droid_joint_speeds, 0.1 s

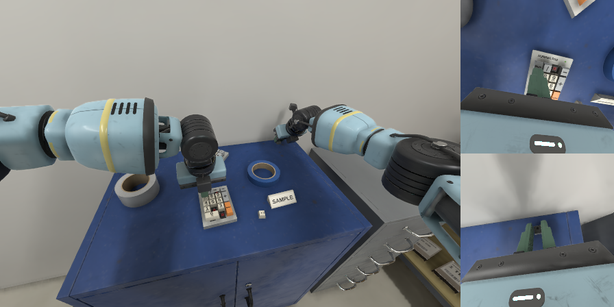R joints 113 26 -98 42 -91 44 10, 800 -291 23, 61 10 -78, 17 -99 0, 17. L joints 130 15 -107 95 93 -76 88, 514 31 51, 17 3 -99, 15 -99 -1, 0. Torso joints 417. Base. Camera 194 -9 436, 78 -8 -62, -11 -99 0

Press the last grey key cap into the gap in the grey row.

[-0.01, -0.02, 0.01, -0.05, 0.02, 0.00, -0.04, 0.86, -0.07, -0.02, -0.03, -0.04, -0.06, 0.04, -0.01, 1.00, 0.000, 0.000, 0.000, 0.00]
